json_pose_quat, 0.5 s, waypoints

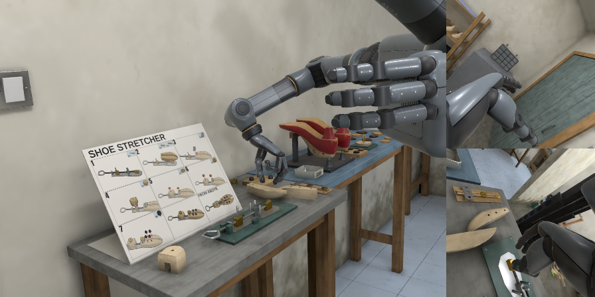R 383 -308 98, 15 15 -98, -97 21 -11, 24, tips 17 27 124, 25 67 125, 6 67 124, -13 40 66. L 375 424 429, 88 -48 -5, -48 -88 1, 96, tips 17 13 122, 29 -106 123, 6 -107 125, -18 -107 121. Base. Camera 532 894 465, -1 -98 -22, -100 3 -6
{"right": {"position": [0.383, -0.308, 0.098], "rotation": [0.103, -0.628, 0.771, 0.010], "gripper": 0.024, "thumb": [0.017, 0.027, 0.124], "index": [0.025, 0.067, 0.125], "middle": [0.006, 0.067, 0.124], "ring": [-0.013, 0.040, 0.066]}, "left": {"position": [0.375, 0.424, 0.429], "rotation": [0.174, 0.704, -0.175, 0.665], "gripper": 0.096, "thumb": [0.017, 0.013, 0.122], "index": [0.029, -0.106, 0.123], "middle": [0.006, -0.107, 0.125], "ring": [-0.018, -0.107, 0.121]}, "base": [0.000, 0.000, 0.000]}

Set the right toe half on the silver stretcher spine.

{"right": {"position": [0.328, -0.351, 0.100], "rotation": [0.066, -0.824, 0.562, -0.029], "gripper": 0.034, "thumb": [0.017, 0.022, 0.124], "index": [0.025, 0.072, 0.125], "middle": [0.006, 0.073, 0.124], "ring": [-0.013, 0.040, 0.067]}}
